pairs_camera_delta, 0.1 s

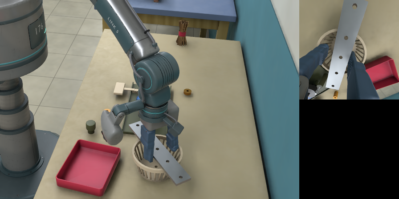R 2 140 997, -5 80 60, -86 27 -43, 56. Camera 771, 5 -80 -60

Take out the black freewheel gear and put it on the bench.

position x=-2 y=-1 z=-2 rotation rx=-0.1 ry=-0.1 rz=-0.1
